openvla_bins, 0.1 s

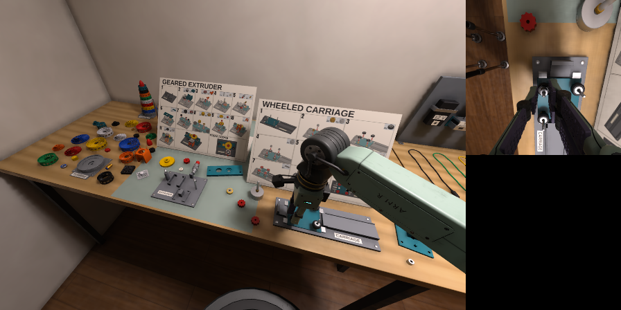R 180 171 518, 0 75 66, 26 -63 73, 17. Base. Camera 521, 0 -76 -65

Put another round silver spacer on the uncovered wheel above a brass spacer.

128 123 124 128 128 128 36 128 128 128
